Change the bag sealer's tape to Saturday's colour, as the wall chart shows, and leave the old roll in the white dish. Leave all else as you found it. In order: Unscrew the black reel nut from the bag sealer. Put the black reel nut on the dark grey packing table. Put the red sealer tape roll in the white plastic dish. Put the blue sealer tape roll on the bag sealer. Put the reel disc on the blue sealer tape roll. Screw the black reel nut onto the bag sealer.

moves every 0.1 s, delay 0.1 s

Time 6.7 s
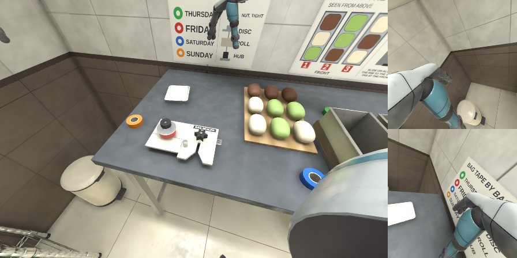C547 R526541414500600500442500582119t521486652i530630654m506630655e636496327 L384526343500600499557499418119t522514652i530370654m506370654e360541239

hold
B496500501
B484500505
B469500510
B455499515
B445499518
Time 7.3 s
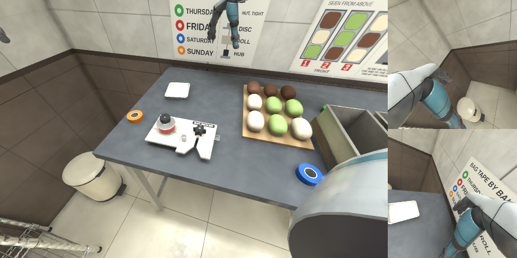C547 R526541414500600500442500582119t521486652i530630654m506630655e636496326 L384526343501600499557498418119t522514652i530370654m506370654e360541239

B440499519
B440499519
B446499518
B457499515
B471499510
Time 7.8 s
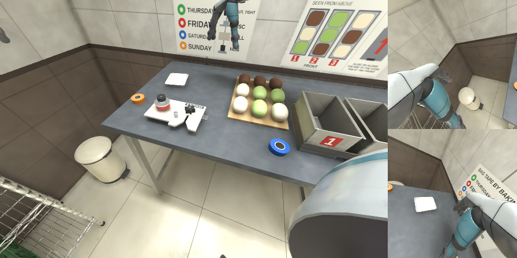C547 R526540414500600501442499582119t521486652i530630654m506630655e635496329 L384525343500600500557500418119t522514652i530370654m506370654e358541243

B486500504
hold
hold
hold
hold
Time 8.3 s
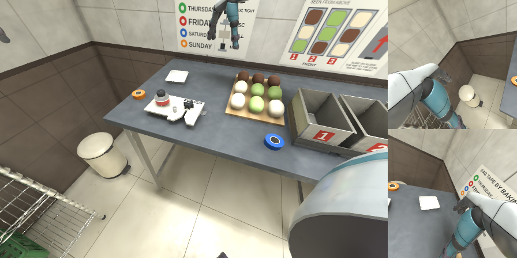C547 R526541414500600500442500582119t521486652i530630654m506630655e636496326 L384526343501600499557499418119t522514652i530370654m506370654e360541239

hold
hold
hold
hold
hold
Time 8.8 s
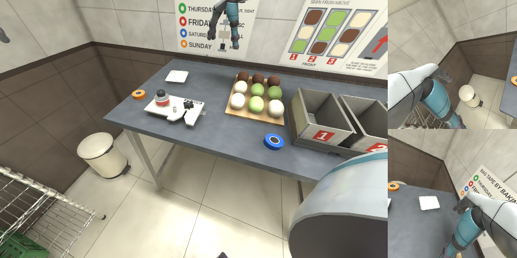C547 R526541414500600500442500582119t521486652i530630654m506630655e636496327 L384526343500600499557499418119t522514652i530370654m506370654e360541239

hold
hold
Re502512504
Re502519507
Re502522508
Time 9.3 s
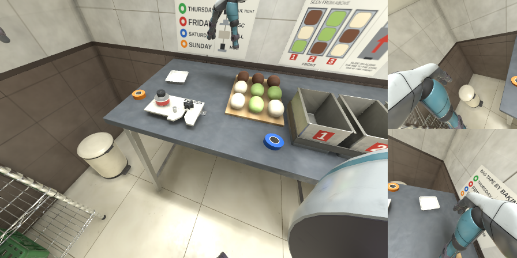C547 R526540414500600501442499582119t521486652i530630654m506630655e636498327 L384526343500600499557499418119t522514652i530370654m506370654e360541240

Re501519507
Re501518506
Re500517506
Re500515505
Re500512504
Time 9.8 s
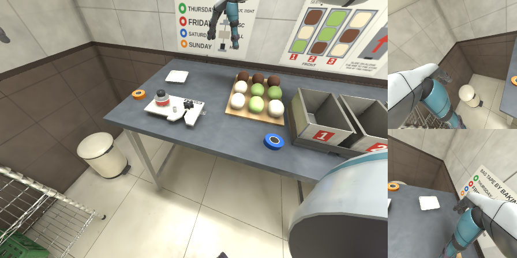C547 R526540414500600501442499582119t521486652i530630654m506630655e637509331 L384525343500600499557499418119t522514652i530370654m506370654e360541239

Re499513505
hold
Re499511504
Re499511504
Re499512504
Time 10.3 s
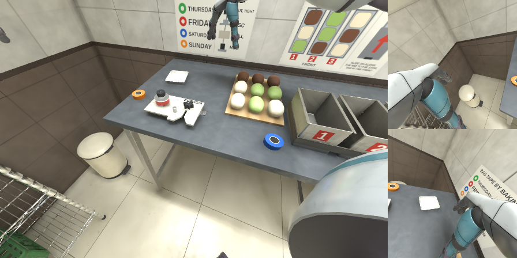C547 R526540414500600501442499582119t521486652i530630654m506630655e636514333 L384526343500600499557499418119t522514652i530370654m506370654e360541240

hold
R501500500e499509503
Re498510504
hold
Re498506503
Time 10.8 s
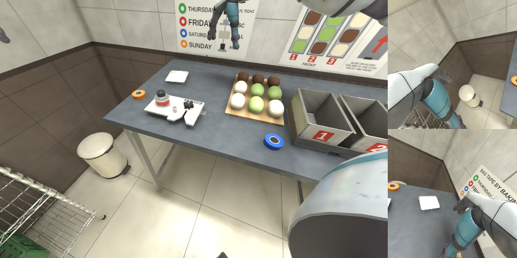C547 R526541414500600500442500582119t521486652i530630654m506630655e636519335 L384526343500600499557499418119t522514652i530370654m506370654e360541240

Re498507503
Re499510503
hold
Re498506503
hold
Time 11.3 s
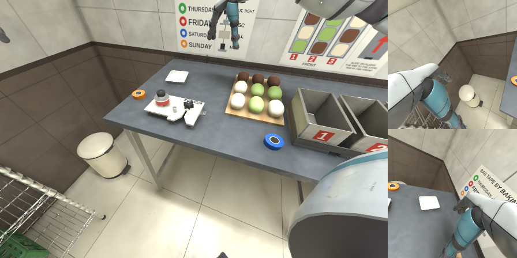C547 R526541414500600500442499581119t521486652i530630654m506630655e635523336 L384526343500600499557499418119t522514652i530370654m506370654e360541239

Re498506503
hold
hold
hold
hold
hold
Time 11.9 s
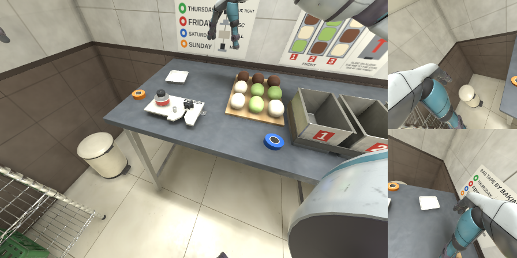C547 R526541414500600500442500581119t521486652i530630654m506630655e635525337 L384526343500600499557499418119t522514652i530370654m506370654e360541240

Ri499500500m500492500
Ri496500500m500468494
Ri493500499m501438471
Ri493500499m502436445
hold
hold
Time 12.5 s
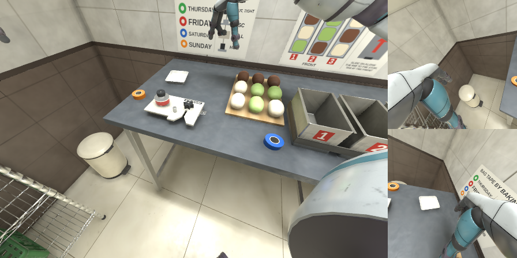C547 R526541414500600500442500581087t521486652i522629653m508558606e635525337 L384526343500600499557499418119t522514652i530370654m506370654e360541239

Rm501497491
Rm501499493
hold
hold
hold
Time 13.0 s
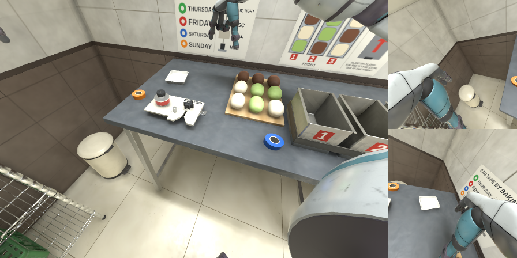C547 R526541414500600500442500581086t521486652i522629653m509555594e635525337 L384526343500600499557499418119t522514652i530370654m506370654e360541239

R492501494500502500500t500503501i500490502
R483502487500503500500t500507501i500486502
R472504480500504500500t500510501i500485501
R465505475500504500500t500511500i500488500
R461506471500504499500t500510500i500489500
R460506470500504500500t500510500i500489500e481491514
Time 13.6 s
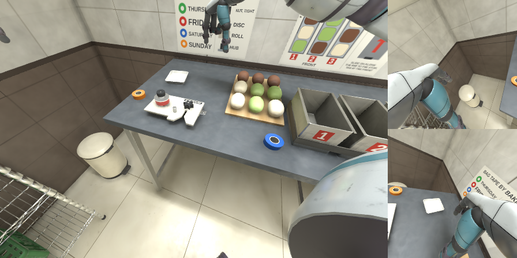C547 R514542405500600500447500585064t522498653i522611654m509555593e630521340 L384526343500600499557499418119t522514652i530370654m506370654e360541240

R459505470500504500500t500511500i500489500e478492516
R458506469500504500500t500512500i500489500e475490517
R458506469500504500500t500512500i500495500e473488517
R459506470500504500500t500511500i500495500e470487517
R459506470500503500500t500499500i500499500e467486517
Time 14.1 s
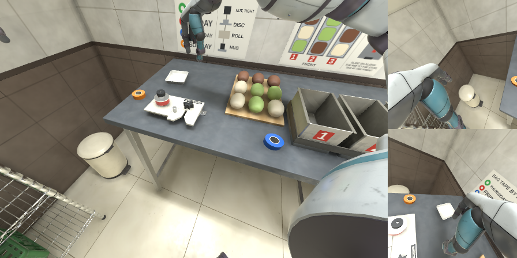C547 R495545390500600501453499588042t522513653i522596654m509555593e619517347 L384525343500600499557499418119t522514652i530370654m506370654e360541240

R458507470500503500500t500509500i501487499m500500498e463487518
R459510470500504500500t500499500i500499500m500500499e461486517
R461514471500504500500t500504500i499500500e461489516
R467517476500504500500t500504500i500499500e466495514
R475520482499504500500t500504500i500502500m500500501e471498511
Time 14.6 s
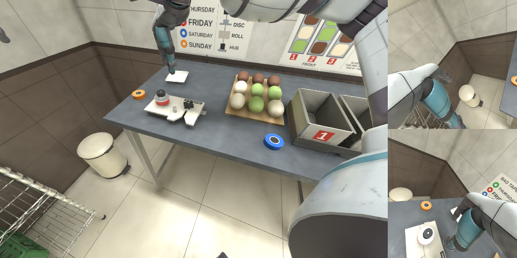C547 R474550375500600501459499591034t522519653i522592654m509555592e601510356 L384526343500600499557499418119t522514652i530370654m506370654e360541240

R486519489499504500500i500501500
R494515495500503500500
R499509498
hold
hold
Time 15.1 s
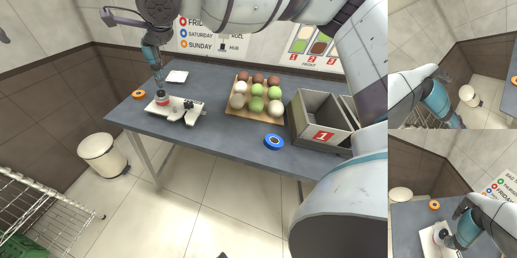C547 R467559369500600500465500594031t521523653i522593654m509555593e592510359 L384526343500600499557499418119t522514652i530370654m506370654e360541239

hold
R501508500t500503500i500497500
R502517499t500505500i500496500m500500499
R502527499t501520497i502481497m500500497
R502529499t500501500i500499500m499500500e502514502
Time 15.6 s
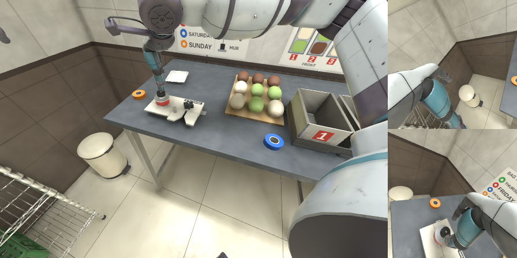C547 R467565369500600500465500594021t522529653i522587654m509555592e592512360 L384526343500600499557499418119t522514652i530370654m506370654e360541239

R501524499t500509498i501491498m500499500
R501516500t499491501i498509501m500500502
R500508500t500494501i499505501
Rt500493501
Rt500497501
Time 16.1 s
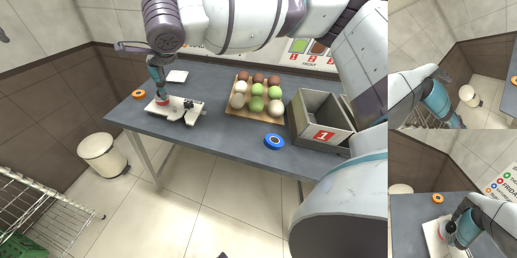C547 R468572368500600500465500594025t521526653i522588655m509555593e593515360 L384525343500600499557499418119t522514652i530370654m506370654e360541240

Rt500501500i500501500
Rt500504500i500499500
Rt500508500i500495500
Rt500510500i501492500
Rt500505500i501490500
Rt500499499i500495500
Rt500499499i500496500
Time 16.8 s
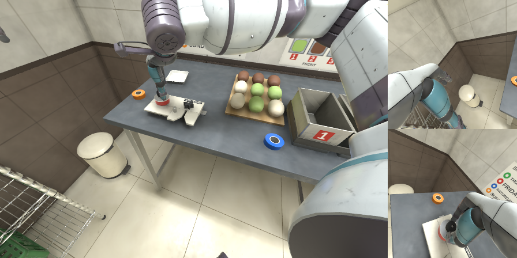C547 R468572368500600500464500593015t521532654i523580655m509555593e593515360 L384525343500600499557499418119t522514652i530370654m506370654e360541240

Rt501510498i501494498m500500498
Rt502520496i502486496m500499496
R500500500500497500500t503527493i504480493
R499500501500480500500m500500496
R499500501500462500500i504479493m500500496e534491485
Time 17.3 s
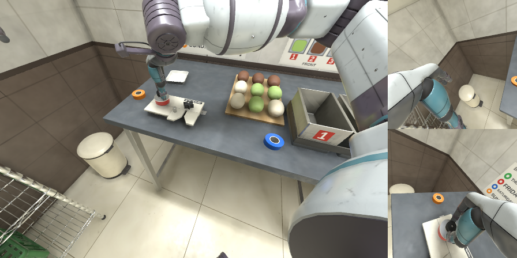C547 R468572368501600500461500592011t521534653i524578654m509554589e593516360 L384525343500600499557499418119t522514652i530370654m506370654e360541240

R500500501499456501500m500500496e533483482
R500500500499459501500m500500496e526481484
R500500500499462501500i502479493m500500496e517489489
R500500500499463501500
R500500500499464501500m500500496
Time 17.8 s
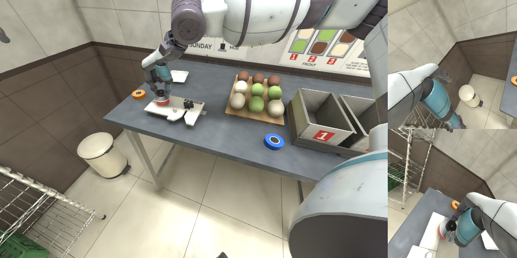C547 R468572369501600501407501537011t521535653i523579654m509554583e607510353 L384526343501600499557499418119t522514652i530370654m506370654e360541240

R501500500498464501500
R501500500498468500500
R501500500499481500500m500501498
hold
hold
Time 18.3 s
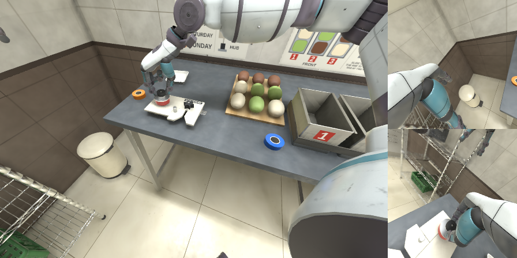C547 R467572369500600501400500496011t521536653i523580655m509555579e606512354 L384526343501600499557499418119t522514652i530370654m506370654e360541239

R501500499t502519494i503480493m500501500
R500500499499502500500t501509498i501491498
R500500499500514500500t500499500i500499500m500499500e503499498
R501500499500527499500i500501500m500499500
R501500499500534500500
R500500499501536500500t501500500i500501500e499486497
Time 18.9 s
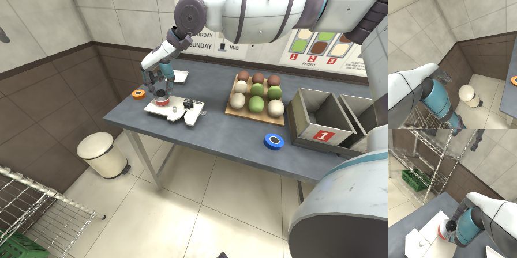C547 R467572368500600499402500521013t521534653i523582655m509555579e607510353 L384525343500600499557499418119t522514652i530370654m506370654e360541239

R499500500501537500500t501498500i500501500e494490501
R499500501501537500500t500494500i499506500m500500502e487494505
R500500501501539500500t501492500i499508499m500500507
R500500500501543499500i499505500m500498509e469483509
R498499497501543499500t501498500m500499509
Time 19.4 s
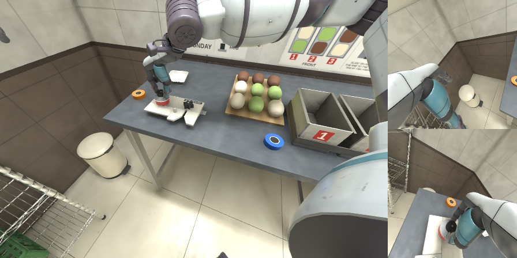C547 R468572368500600499431501572021t521530653i522587655m509555581e602506354 L384526343500600499557499418119t522514652i530370654m506370654e360541239

R493499484502528499500m500500507
R491499470502511499500m500502504e473487506
R501499465t499500500m500500503
R515500470m500500502
R526501485i500492499
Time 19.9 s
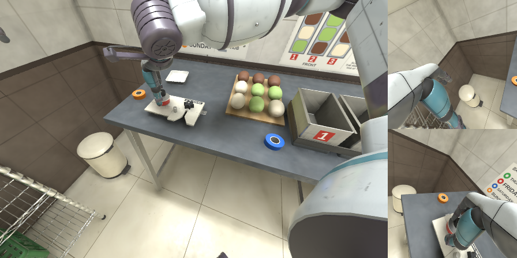C547 R467572357499600501465499593027t522527653i523595656m509554592e590499357 L384526343501600499557499418119t522514652i530370654m506370654e360541239

R531501503i498491498
R522501522
R507502532i498503500e511508498
R486502529i498507501e490503505
R472502517i497508501
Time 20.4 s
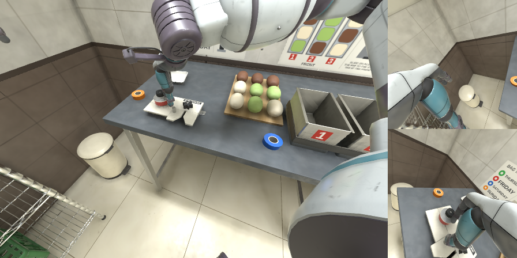C547 R474571363499600501465499594021t521527653i523582653m509554593e597502355 L384525343500600499557499418119t522514652i530370654m506370654e359541240

R471501496i498506501
R479499478
R498499470
R514499472i499495499
R526500486i500492499e524506494
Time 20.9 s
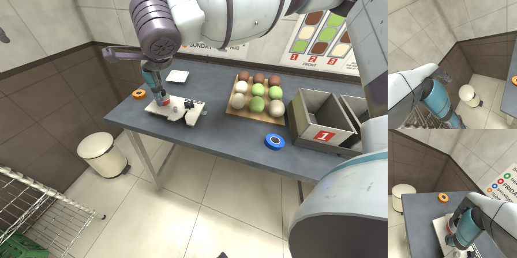C547 R467572357500600501464499593027t521527653i522596655m509554593e590498356 L384526343501600499557499418119t522514652i530370654m506370654e360541239

R532500503i498490499e532513492
R524500522i497496499e527513494
R507503533i497503500e511507498
R486503529i497505500e489499504
R472502517i497507501e473494508
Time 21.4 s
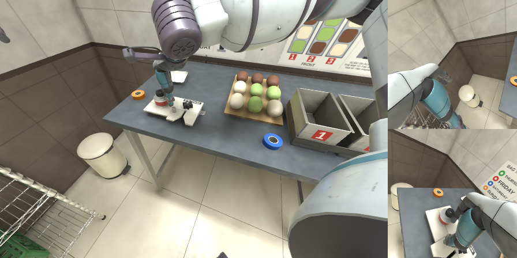C547 R475571362499600501464499593020t521527653i523581653m509554593e598502354 L384525343500600500557500418119t522514652i530370654m506370654e359541240

R471500496i497505501e469490508
R480499478e475492506
R498499470
R514499472i499495499
R527500486i499491499
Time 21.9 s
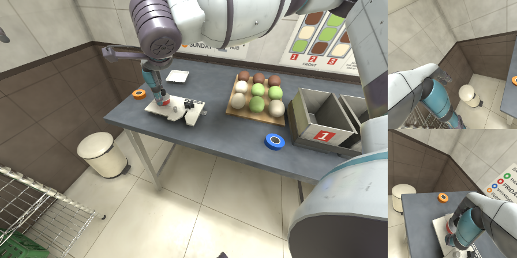C547 R466571359500600500465500594027t521527653i521596656m509554593e589499357 L384526343501600499557499418119t522514652i530370654m506370654e360541239

R532500503i498489498
R524501522i497498499
R507503533
R486503529i497506501e490503505
R472503517i497508501
